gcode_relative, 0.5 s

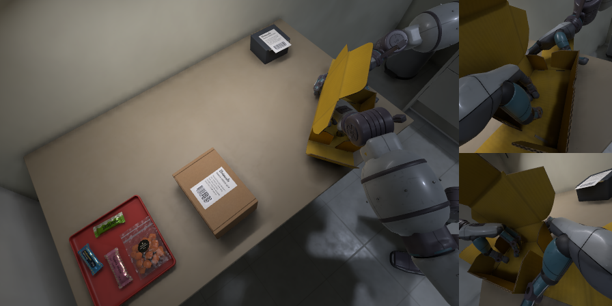R 690 -200 31, -5 87 -49, 100 6 1, 119, tips 20 -44 130, 30 160 130, 6 155 137. L 698 -78 23, -12 -12 -98, -61 79 -2, 24, tips 22 -36 152, 30 -81 153, 6 -82 152. Base. Camera 867 478 776, 18 -42 -89, -95 -31 -4

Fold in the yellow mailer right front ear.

T1 G91 G1 X5.1 Y-0.1 Z0.7 A0.1 B-0.2 C-1.5 S119.0
T1 M100 (thumb) -0.5 2.6 2.9
T1 M100 (index) -0.2 -2.9 1.9
T1 M100 (middle) 0.0 0.0 -1.7
T2 G91 G1 X0.1 Y-0.1 Z-1.0 A-0.4 B-0.5 C0.4 S23.5
